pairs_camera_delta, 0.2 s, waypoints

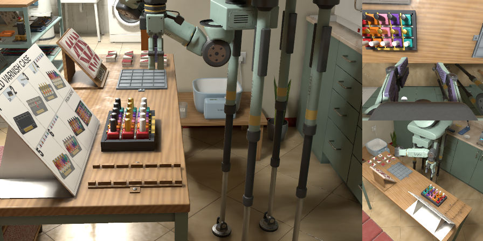R -77 -184 1361, -1 92 40, -5 -40 91, 68. Base. Camera 562, 1 -92 -40

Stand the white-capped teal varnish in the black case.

done
